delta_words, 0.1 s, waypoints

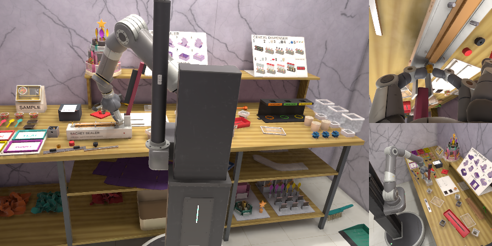R -326 649 1461, 17 94 29, -58 -14 80, 10, tips 0 -19 158, 30 120 161, 0 14 161, -30 120 161. Base. Camera 739, 3 40 92, 100 -7 0

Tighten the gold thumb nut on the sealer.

R away 1 cw 47 close 10t500509495i500487508m500486491r500489509 B500500500
